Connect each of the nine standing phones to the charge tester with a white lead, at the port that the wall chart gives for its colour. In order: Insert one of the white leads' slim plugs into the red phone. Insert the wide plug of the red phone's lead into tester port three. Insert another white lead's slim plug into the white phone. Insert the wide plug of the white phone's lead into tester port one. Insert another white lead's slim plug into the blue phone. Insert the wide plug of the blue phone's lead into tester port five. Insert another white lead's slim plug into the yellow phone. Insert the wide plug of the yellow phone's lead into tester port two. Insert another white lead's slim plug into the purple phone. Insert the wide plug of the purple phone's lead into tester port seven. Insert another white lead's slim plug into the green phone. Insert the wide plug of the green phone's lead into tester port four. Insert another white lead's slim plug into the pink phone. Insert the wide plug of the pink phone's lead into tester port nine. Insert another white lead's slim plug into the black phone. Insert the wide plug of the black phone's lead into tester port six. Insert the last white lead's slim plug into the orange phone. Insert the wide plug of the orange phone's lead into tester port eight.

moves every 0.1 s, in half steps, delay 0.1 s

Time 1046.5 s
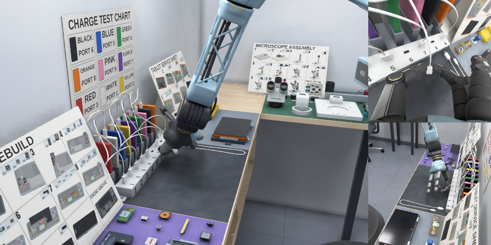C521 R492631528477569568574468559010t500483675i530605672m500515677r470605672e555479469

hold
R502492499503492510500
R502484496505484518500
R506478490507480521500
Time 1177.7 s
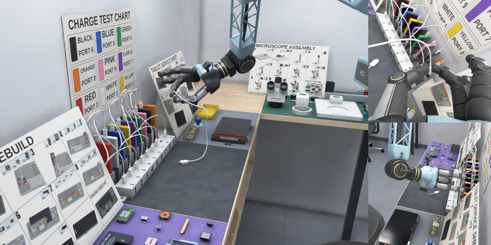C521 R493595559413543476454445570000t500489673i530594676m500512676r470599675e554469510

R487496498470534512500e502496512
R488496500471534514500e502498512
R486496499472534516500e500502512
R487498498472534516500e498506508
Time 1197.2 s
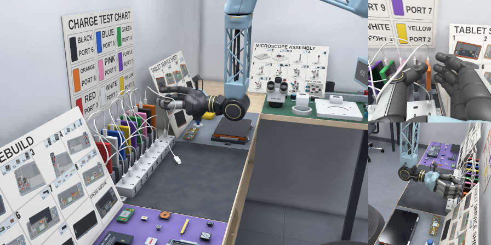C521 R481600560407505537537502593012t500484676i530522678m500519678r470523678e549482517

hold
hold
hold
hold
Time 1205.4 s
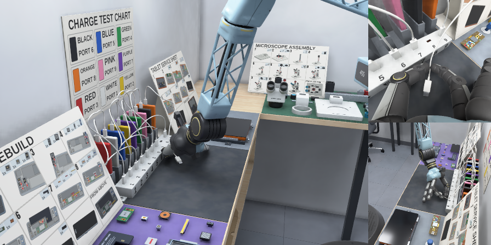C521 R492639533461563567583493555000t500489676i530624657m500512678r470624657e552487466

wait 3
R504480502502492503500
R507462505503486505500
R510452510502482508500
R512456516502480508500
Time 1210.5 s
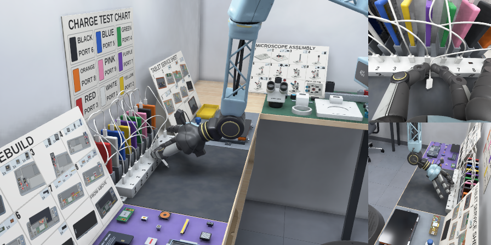C521 R479631515418550527531500595000t500489676i530624657m500512678r470624657e551484473

hold
hold
hold
hold
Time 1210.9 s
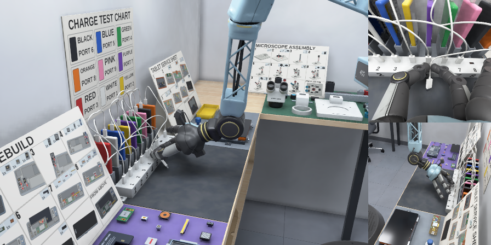C521 R479631515418550527531500595000t500489676i530624657m500512678r470624657e551484473

hold
R517470493500494500500
R533440486501490502500e524444498
R539424480500490504500e531432494
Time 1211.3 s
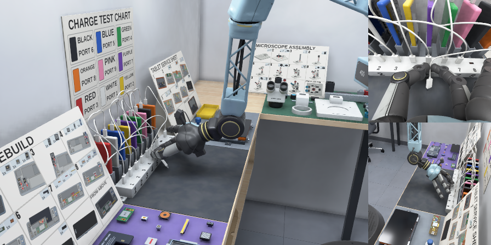C521 R480629514417550525529500596000t500489676i530624657m500512678r470624657e552482474

R538428474500490504500e533434493
R535432469499490503500e535434492
R535432464501490502500
R530434460502490503500
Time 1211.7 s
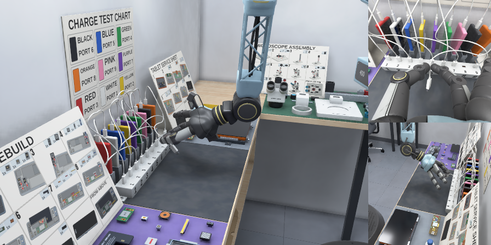C521 R489614509414548519522500598000t500489676i530624657m500512678r470624657e559468472

R527438455500490504500
R523440448499492503500
R520444443499492503500
R514450435501490502500e546456472
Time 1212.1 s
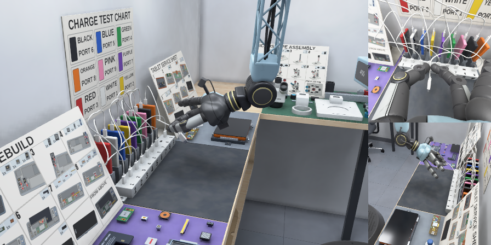C521 R495600499412546513515500599000t500489676i530624657m500512678r470624657e568455470

R506456433501490502500
R498462428501492502500
R493468431499492503500
R493482456
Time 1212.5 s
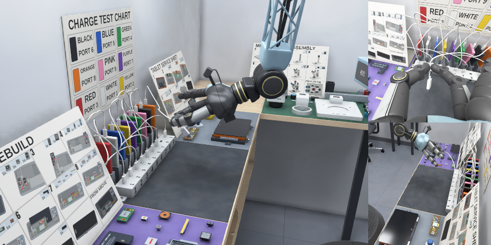C521 R497590485411545508509500600000t500489676i530624657m500512678r470624657e577446464

R497496483
hold
hold
hold
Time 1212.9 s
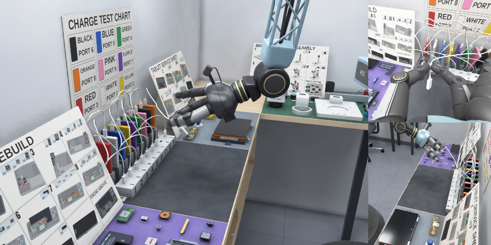C521 R496588478411544506507500600000t500489676i530624657m500512678r470624657e580444462

hold
hold
R493512525500494504500
R484524546500486509500e452540529
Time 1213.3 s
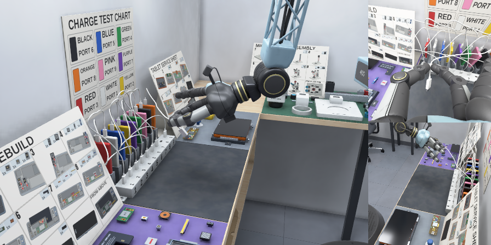C521 R496588478411544506506500600000t500489676i530624657m500512678r470624657e579444463

R480530557499484510500e443552537
R483530555499484510500
R488532555499484510500
R489534557500484509500
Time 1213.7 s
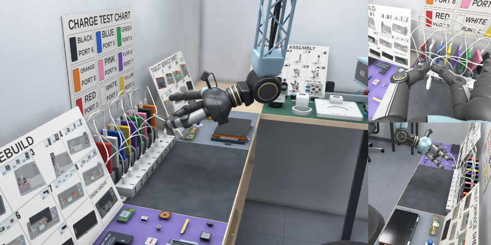C521 R492593489408538497496500600000t500489676i530624657m500512678r470624657e569454470

R490534556
R493532552498498501500e468540532
R493532552499502498500e474534526
R496536553501502497500e476534527
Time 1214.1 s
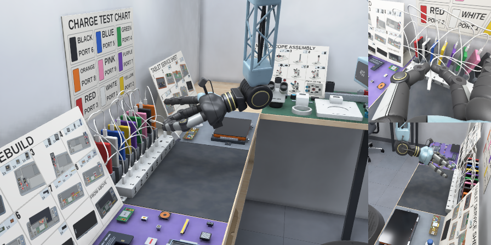C521 R490600500407535490490500599000t500489676i530624657m500512678r470624657e559464479

R497534552501502497500e477534529
R500534553501504497500e479532528
R500534553e478532531
R502536552501504497500e480534530
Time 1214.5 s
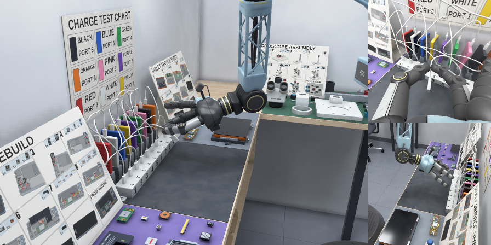C521 R489608512407537492492500600000t500489676i530624657m500512678r470624657e554472485

R503534551500510496500e485530522
R506534547500516496500e487526514
R506534547501522497500e489526509
R507532549501524497500e490526510
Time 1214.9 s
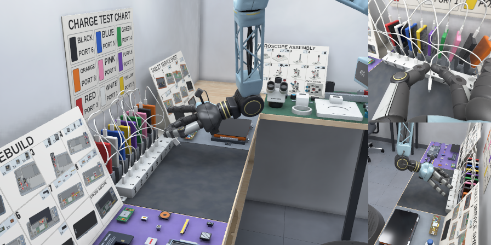C521 R490616523408539498498500600000t500490676i530624657m500512678r470624657e551478490

R510532550501524497500e490526510
R510530547501522497500e490524506
R507520528499514498500e494516501
hold
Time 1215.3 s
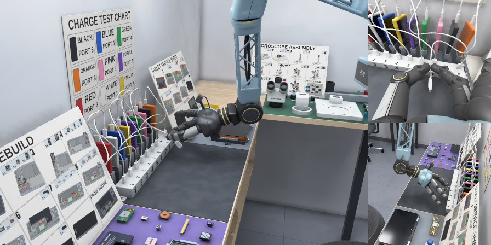C521 R491623534410540514515500599000t500490676i530624657m500512678r470624657e548484492

hold
R500498500
hold
hold
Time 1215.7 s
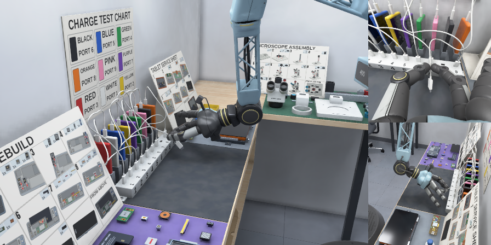C521 R492624535410541516517500599000t500490676i530624657m500512678r470624657e548484492

hold
hold
R519494485501512497500
R538490469500526496500
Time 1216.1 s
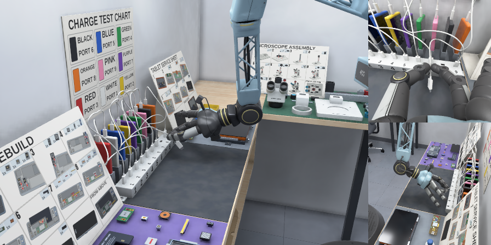C521 R492623535410541516517500599000t500490676i530624657m500512678r470624657e548484492

R542488460499532494500
R534490467499534494500
R530494476499534494500e522472442
R525496479499534494500
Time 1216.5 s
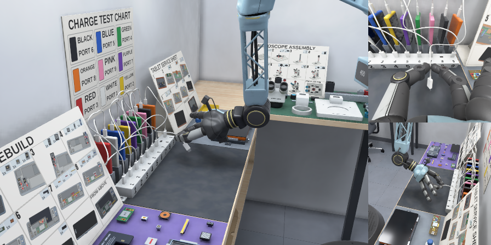C521 R499622529417544533537500593000t500490676i530624657m500513678r470624657e552478483

R520498482497534495500
R512500489497536495500
R506502494497536495500
R502504496497534495500
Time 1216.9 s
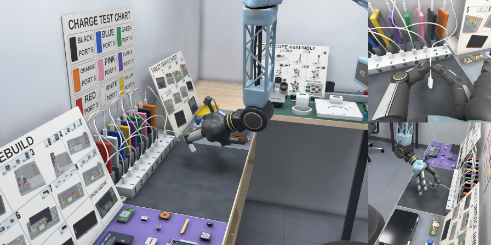C521 R504621526429548551558500581000t500490676i530624657m500513679r470624657e556474474

R497506502497534495500
R490508510494532494500
R480514521495522496500
R470518533
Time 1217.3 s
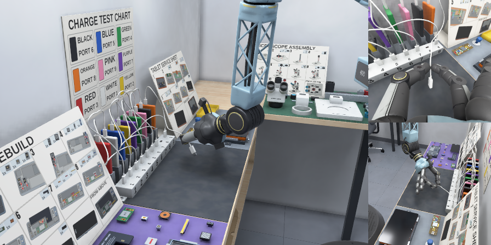C521 R504623527445552565576500565000t500490676i530624657m500513679r470624657e557473470

R464520539e484526516
R461516540
R460512539
R463512537
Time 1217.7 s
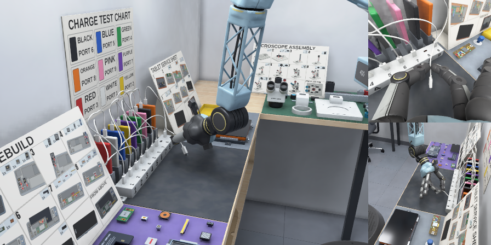C521 R496627534448553567579500562000t500490676i530624657m500513679r470624657e554477474

R477508524
hold
hold
hold
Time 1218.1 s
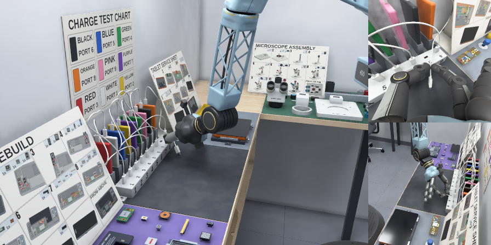C521 R491629539448553567579500562000t500490676i530624657m500513679r470624657e552480478

R500500500
hold
hold
hold
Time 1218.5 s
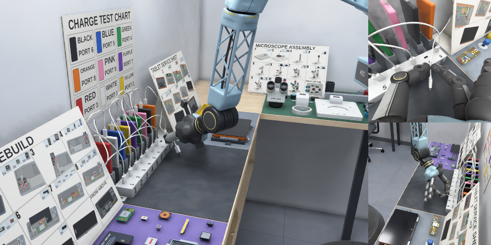C521 R491628539448553567579500562000t500490676i530624657m500513679r470624657e552480478

R500504500
R498510501
R491512500
R488510500
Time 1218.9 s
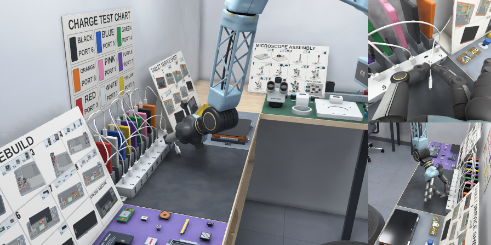C521 R491629539448553567579500562000t500490676i530624657m500513679r470624657e551481478

R491506500
hold
hold
hold
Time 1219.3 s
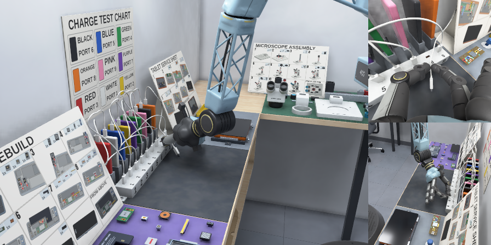C521 R489631539448553567579500562000t500490676i530624657m500513679r470624657e551483478

Rt500494500m500500499
Rt500489499m500504499
Rt500484499m500508499
Rt500486500m500511500
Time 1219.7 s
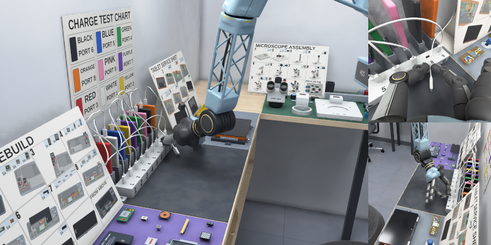C521 R489631539448553567579500562004t500486676i530624657m500513678r470624657e551483478

Rt500493500m500507500
hold
hold
Rt500501500
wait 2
R505494493
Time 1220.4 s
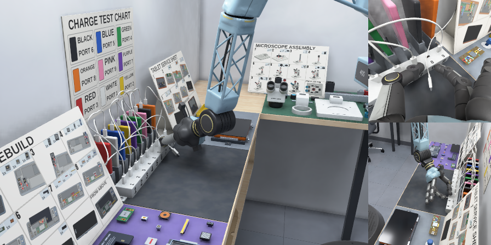C521 R489631539448553567579500562024t500475676i530624657m500522678r470624657e551482478

R516482479
R523480476495498496500
R522488483487494489500
R520496491481492483500
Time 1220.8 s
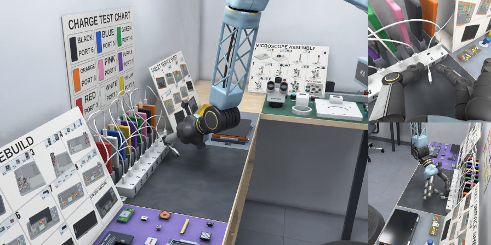C521 R493628535448556565578500563024t500475676i530624657m500523678r470624657e553478477

R518498492479492480500
R519498489478490481500
R520498491478490481500
R516498496482492485500
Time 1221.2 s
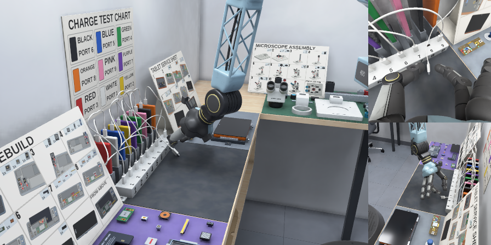C521 R497628533453571552573499568024t500475676i530624657m500523678r470624657e556468485

hold
R502500499
hold
hold
hold
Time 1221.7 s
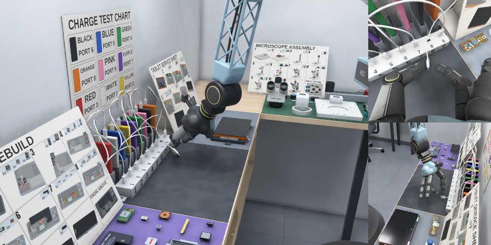C521 R499628532455576546572500570024t500475676i530624657m500523678r470624657e558464490

R488520502491490492500
R479536503484482484500
R478534506489488488500
R483522498495494496500
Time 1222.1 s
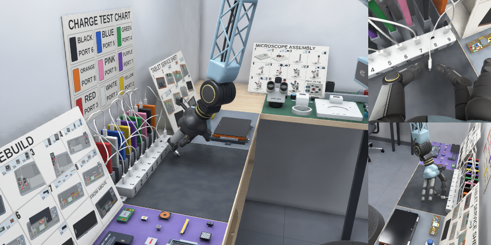C521 R496633533457582538566500575024t500475676i530624657m500523678r470624657e557465495

R488510491
R490504490
R490500490
R490500487
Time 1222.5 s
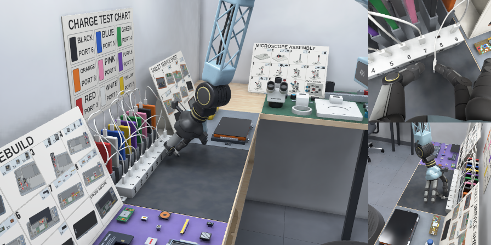C521 R493635531457583537565500576024t500475676i530624657m500523678r470624657e555467495

R492500491
R493500492
R499496494
R503492498
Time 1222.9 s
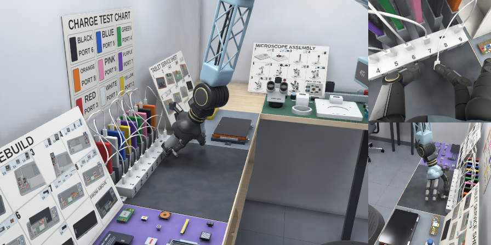C521 R491635529457583536565500576024t500475676i530624657m500523678r470624657e555468493

R509490511
R513494523
R513496527
R511496524
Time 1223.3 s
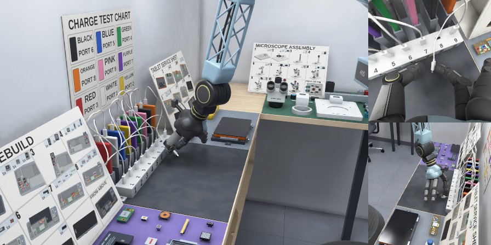C521 R493634532457583537565500576024t500475676i530624657m500523678r470624657e556466495

R508496514
hold
hold
hold
hold
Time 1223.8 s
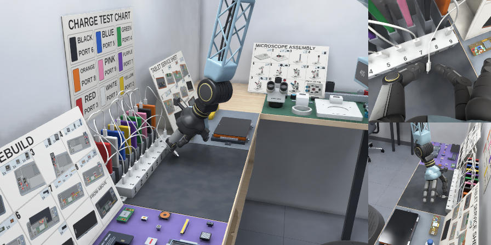C521 R495633534457583537565500576024t500475676i530624657m500523678r470624657e556465499

R497504502506506494500
R495510503510510490500e493528405
R491510496512510489500e494534400
R493508499513510490500e497538405
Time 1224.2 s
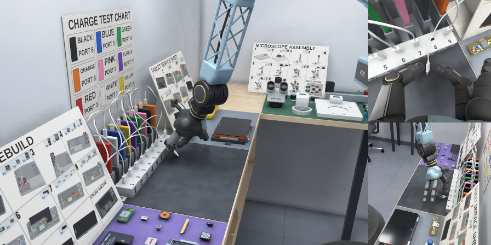C521 R494634535463583542568493573024t500475676i530624657m500523678r470624657e556468490

R491506500512510493500e497536421
R494508497511508491500e497532449
R495510498508506493500e495524475
R496512505e493518492
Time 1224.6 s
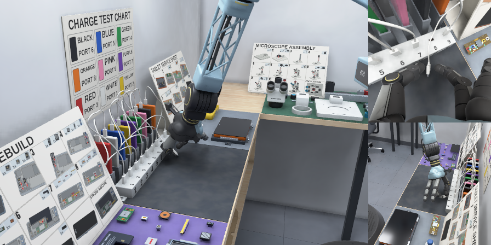C521 R493636535471581550572484568024t500475676i530624657m500523678r470624657e555475475

R497508502502502499500e496510500
hold
hold
hold
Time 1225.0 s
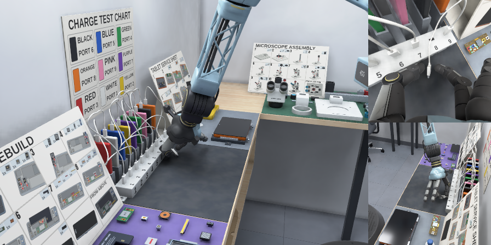C521 R492637535472581552573482566024t500475676i530624657m500523678r470624657e554477474

Rm500501500
Rt500503500m500497500
Rt500504500m500496500
Rt500504500
Rt500504500m500496500
Rt500504500m500496500
